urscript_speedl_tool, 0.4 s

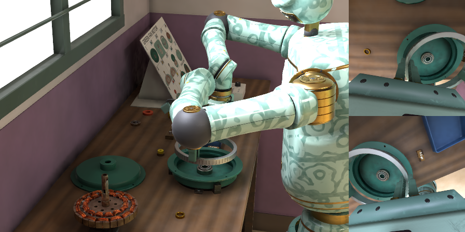R 139 702 1605, -1 100 1, 46 0 89, 9. L 63 700 1455, -2 100 0, 45 1 89, 10. Base. Camera 801, 0 37 93, 100 -1 0

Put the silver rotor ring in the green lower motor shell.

speedl(in_tool([-0.001, -0.010, 0.012, 0.00, -0.01, 0.00]), a=5) # right
rq_move(255) # right
speedl(in_tool([-0.003, -0.008, 0.012, 0.02, -0.01, -0.02]), a=5) # left
rq_move(255) # left
set_base([0.000, 0.000, 0.000])
